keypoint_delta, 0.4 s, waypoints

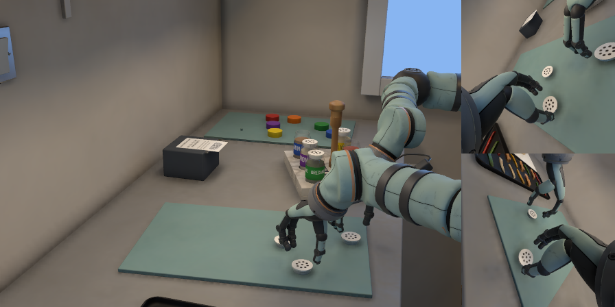R 229 481 921, -1 100 0, -94 -1 -34, 48, tips 13 9 105, 20 69 106, 5 69 106. L 123 482 821, -1 100 1, 68 2 -73, 47, tips 12 -9 105, 21 -69 105, 6 -69 105. Base. Camera 530, 0 35 94, 100 1 0

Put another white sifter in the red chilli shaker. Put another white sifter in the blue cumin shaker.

R500500502505500501496499498t500499500i500500500m500500500 L500500500504500497498500504t500500500i500500500m500500500 B500500500
